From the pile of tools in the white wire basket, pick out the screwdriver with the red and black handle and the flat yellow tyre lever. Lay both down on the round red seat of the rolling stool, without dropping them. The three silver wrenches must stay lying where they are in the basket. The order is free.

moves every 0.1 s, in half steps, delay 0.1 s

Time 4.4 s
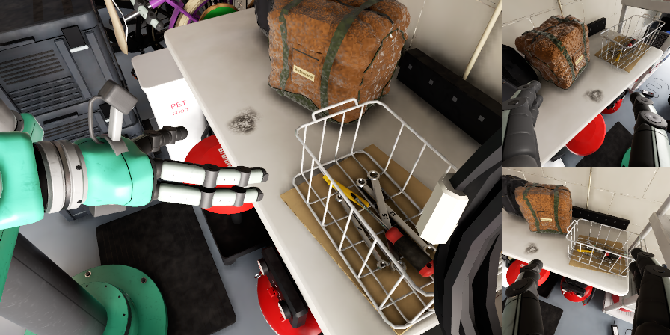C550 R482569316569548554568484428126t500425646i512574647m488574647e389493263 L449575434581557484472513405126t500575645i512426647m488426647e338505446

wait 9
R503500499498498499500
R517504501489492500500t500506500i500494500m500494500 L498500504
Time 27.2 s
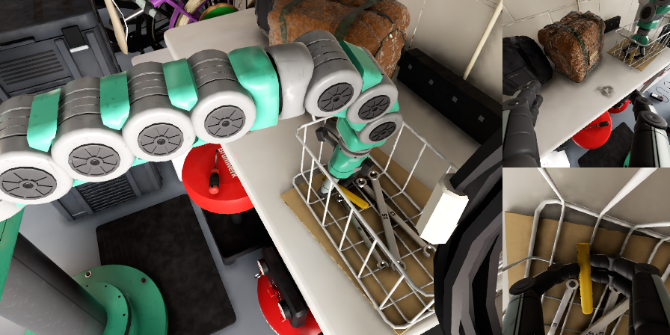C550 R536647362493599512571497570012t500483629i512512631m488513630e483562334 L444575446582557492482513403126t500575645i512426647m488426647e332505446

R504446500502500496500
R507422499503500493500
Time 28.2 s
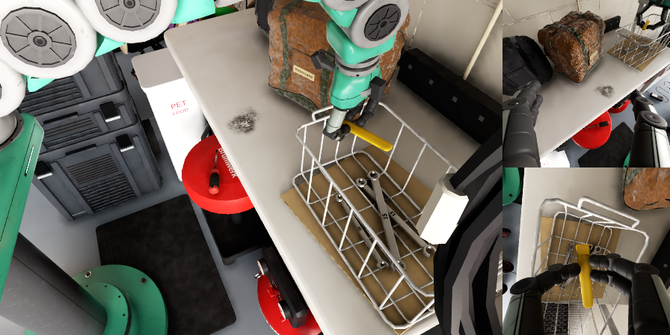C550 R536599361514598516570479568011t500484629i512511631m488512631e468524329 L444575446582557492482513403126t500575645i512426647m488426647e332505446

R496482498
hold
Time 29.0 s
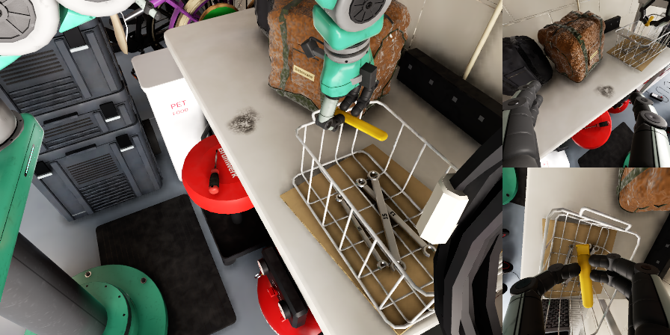C550 R532596362518597516570476567011t500484629i512511631m488512631e463517328 L444575446582557492482513403126t500575645i512426647m488426647e332505446

R412510542506504492500e425456502
R399512552507506490500
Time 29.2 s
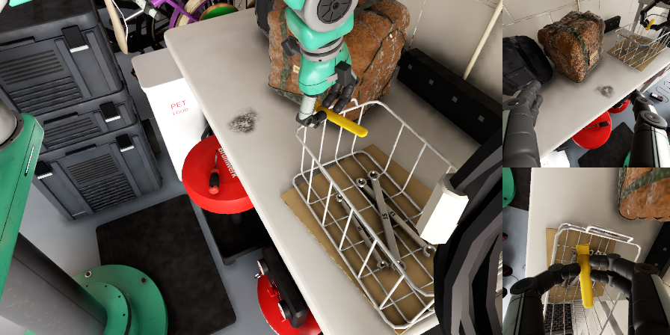C550 R524597366521596517571473565011t500484629i512511631m488512631e456512328 L444575446582557492482513403126t500575645i512426647m488426647e332505446

R383520563508506491500
R382524560508506492500i500496498m500497498 L500500500
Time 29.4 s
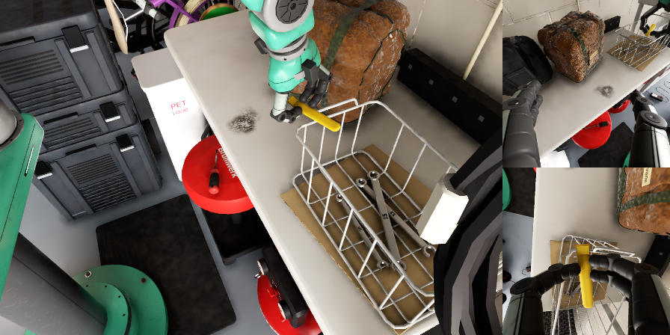C550 R512598372525595520571468563011t500484629i512511631m488512631e448508328 L444575446582557492481513403126t500575645i512426647m488426647e332505446

R387528555507506494500
R387536555508504497500
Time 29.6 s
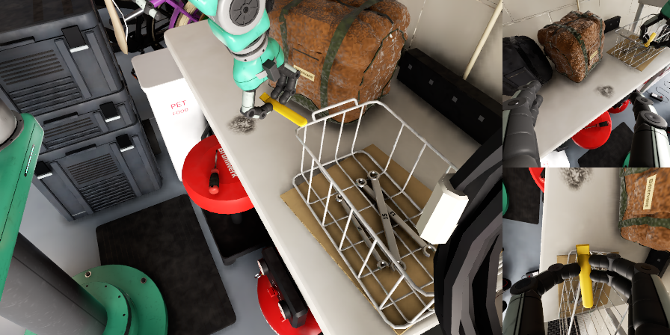C550 R500601378528593521571465560011t500484630i512511631m488512631e438504331 L444575446582557492482513403126t500575645i512426647m488426647e332505446

R391540555509504500500
R394548554508504501500
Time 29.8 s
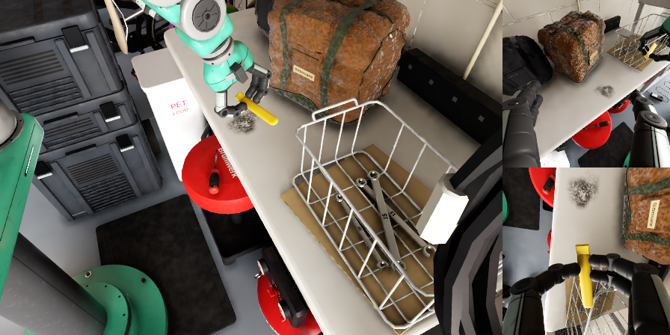C550 R488605384530592523572462558010t500484630i512511631m488512630e429503335 L444575446582557492482513403126t500575645i512426647m488426647e332505446

R396556553507504503500
R401566553507504505500
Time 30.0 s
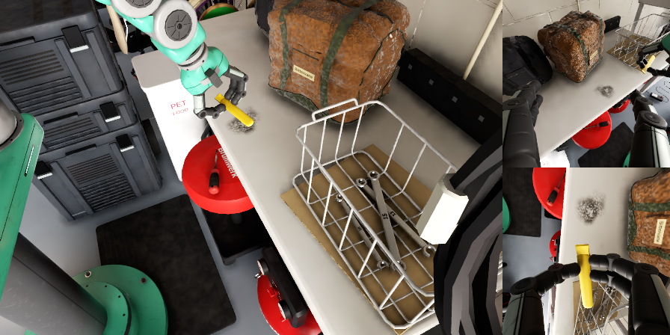C550 R476610390531592525573460556010t500484630i512511631m488512630e422503340 L444575446582557492482513403126t500575645i512426647m488426647e332505446

R407574553507502505500
R414580557506502507500
